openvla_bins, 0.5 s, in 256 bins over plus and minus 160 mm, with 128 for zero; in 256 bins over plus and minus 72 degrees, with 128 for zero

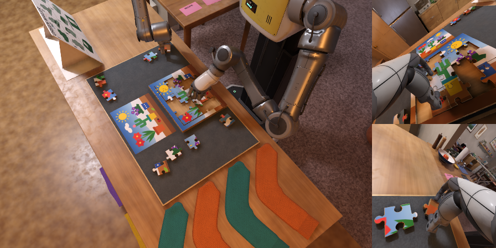R -114 -389 1403, 0 49 87, 5 -87 49, 25, tips 15 21 122, 17 78 124, 7 47 72, -11 45 65. L 57 -129 1234, -4 47 88, 82 -49 30, 30, tips 14 -18 122, 17 -83 124, 7 -47 79, -11 -43 71. Base. Camera 1896, 0 -49 -87

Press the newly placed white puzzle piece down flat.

128 121 115 128 128 128 27 128 131 127 128 126 127 128 129 126 128 129 126 135 131 136 127 130 126 74 128 128 128 128 128 128 128 128 128 128 128 128 128 128 128
